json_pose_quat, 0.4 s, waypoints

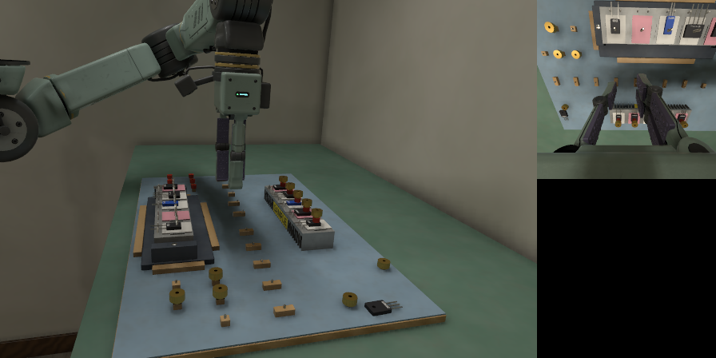R 507 -315 130, -1 1 -100, 36 93 0, 32. Base. Camera 214 -783 292, 58 76 -29, 80 -60 5
{"arm": {"position": [0.507, -0.315, 0.130], "rotation": [0.008, -0.182, -0.983, -0.003], "gripper": 0.032}, "base": [0.000, 0.000, 0.000]}

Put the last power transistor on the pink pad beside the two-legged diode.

{"arm": {"position": [0.547, -0.469, 0.084], "rotation": [0.003, -0.173, -0.985, 0.000]}}
